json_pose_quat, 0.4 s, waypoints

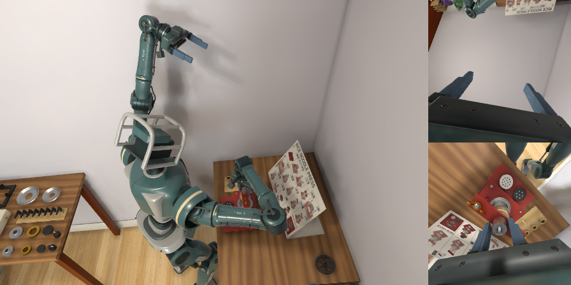R 334 -213 1009, -1 0 -100, -25 97 0, 36. L 346 19 1669, 33 -86 -39, 91 40 -10, 110. Base. Camera -203 -772 2212, 39 55 -73, 74 -66 -10
{"right": {"position": [0.334, -0.213, 1.009], "rotation": [0.004, 0.126, -0.992, -0.001], "gripper": 0.036}, "left": {"position": [0.346, 0.019, 1.669], "rotation": [0.439, 0.433, 0.711, -0.338], "gripper": 0.110}, "base": [0.000, 0.000, 0.000]}

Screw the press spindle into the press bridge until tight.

{"right": {"rotation": [0.004, 0.125, -0.992, -0.001], "gripper": 0.000}, "left": {"position": [0.346, 0.018, 1.670]}}
